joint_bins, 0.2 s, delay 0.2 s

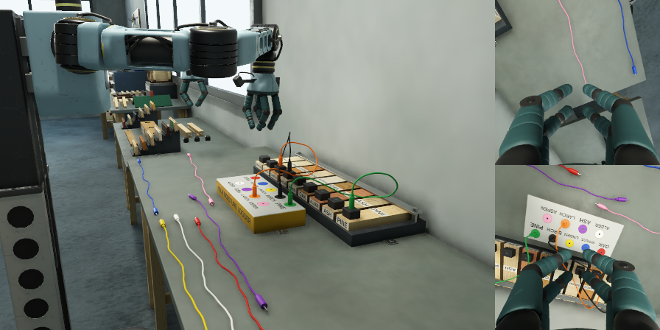R joints 85 37 -81 91 88 -99 -52, 498 -152 225, -5 -2 -100, -28 96 0, 14, tips 19 -15 131, 19 15 131, -19 15 131, -19 -15 131. L joints 80 76 -76 104 94 -95 2, 440 368 227, -3 -8 -100, -91 42 0, 14, tips 19 15 131, 19 -15 131, -19 -15 131, -19 16 131. Torso joints 742. Base. Camera 83 -1169 419, 33 90 -27, 94 -35 -2

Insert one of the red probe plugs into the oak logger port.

122 139 133 132 150 122 161 32 128 128 128 128 128 128 128 128 128 128 128 128 128 128 128 128 128 128 128 31 128 128 128 128 128 128 128 128 128 128 128 128 128 128 128 128
